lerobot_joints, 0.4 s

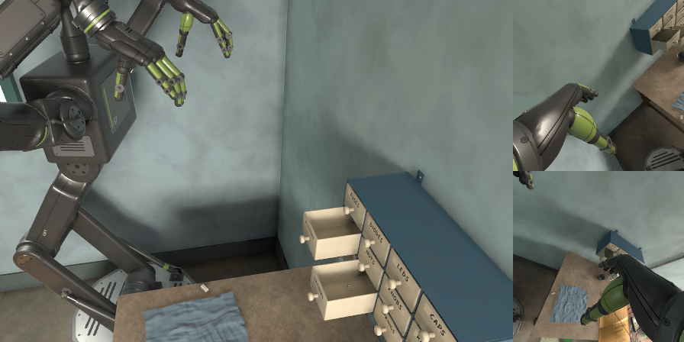R joints 14 113 42 117 -63 94 -139, 290 -313 583, 0 0 -100, 100 0 0, 96, tips 15 -12 123, 21 106 124, 4 106 125, -13 107 122, -28 104 102. L joints 141 9 -85 93 104 -96 85, 357 -53 588, 0 0 -100, -100 0 0, 96, tips 15 12 123, 21 -106 124, 4 -106 125, -13 -107 122, -28 -104 102. Torso joints 439. Camera 505 -990 866, -2 83 -55, 100 2 0
{"right_j1.pos": 14.3, "right_j2.pos": 113.4, "right_j3.pos": 41.9, "right_j4.pos": 117.5, "right_j5.pos": -63.0, "right_j6.pos": 94.5, "right_j7.pos": -138.5, "right_grip.pos": 100, "right_thumb_x.pos": 14.9, "right_thumb_y.pos": -12.0, "right_thumb_z.pos": 123.1, "right_index_x.pos": 21.1, "right_index_y.pos": 105.6, "right_index_z.pos": 124.3, "right_middle_x.pos": 3.9, "right_middle_y.pos": 106.3, "right_middle_z.pos": 125.3, "right_ring_x.pos": -12.6, "right_ring_y.pos": 106.7, "right_ring_z.pos": 121.6, "right_little_x.pos": -28.2, "right_little_y.pos": 104.3, "right_little_z.pos": 102.2, "left_j1.pos": 141.3, "left_j2.pos": 9.5, "left_j3.pos": -85.3, "left_j4.pos": 92.6, "left_j5.pos": 104.5, "left_j6.pos": -96.2, "left_j7.pos": 84.5, "left_grip.pos": 100, "left_thumb_x.pos": 15.0, "left_thumb_y.pos": 11.9, "left_thumb_z.pos": 123.1, "left_index_x.pos": 21.1, "left_index_y.pos": -105.6, "left_index_z.pos": 124.2, "left_middle_x.pos": 4.0, "left_middle_y.pos": -106.2, "left_middle_z.pos": 125.3, "left_ring_x.pos": -12.6, "left_ring_y.pos": -106.9, "left_ring_z.pos": 121.5, "left_little_x.pos": -28.2, "left_little_y.pos": -104.3, "left_little_z.pos": 102.2, "t1.pos": 439.5}

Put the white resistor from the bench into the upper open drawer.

{"right_j1.pos": 14.4, "right_j2.pos": 113.3, "right_j3.pos": 41.9, "right_j4.pos": 117.5, "right_j5.pos": -63.0, "right_j6.pos": 94.6, "right_j7.pos": -138.6, "right_grip.pos": 89, "right_thumb_x.pos": 14.9, "right_thumb_y.pos": -12.0, "right_thumb_z.pos": 123.1, "right_index_x.pos": 17.1, "right_index_y.pos": 105.6, "right_index_z.pos": 124.3, "right_middle_x.pos": 3.9, "right_middle_y.pos": 62.0, "right_middle_z.pos": 110.3, "right_ring_x.pos": -12.6, "right_ring_y.pos": 64.7, "right_ring_z.pos": 115.6, "right_little_x.pos": -26.2, "right_little_y.pos": 80.3, "right_little_z.pos": 109.2, "left_j1.pos": 141.3, "left_j2.pos": 9.3, "left_j3.pos": -85.3, "left_j4.pos": 92.4, "left_j5.pos": 104.6, "left_j6.pos": -96.2, "left_j7.pos": 84.5, "left_grip.pos": 100, "left_thumb_x.pos": 15.0, "left_thumb_y.pos": 11.9, "left_thumb_z.pos": 123.1, "left_index_x.pos": 21.1, "left_index_y.pos": -105.6, "left_index_z.pos": 124.2, "left_middle_x.pos": 4.0, "left_middle_y.pos": -106.2, "left_middle_z.pos": 125.3, "left_ring_x.pos": -12.6, "left_ring_y.pos": -106.9, "left_ring_z.pos": 121.5, "left_little_x.pos": -28.2, "left_little_y.pos": -104.3, "left_little_z.pos": 102.2, "t1.pos": 439.4}
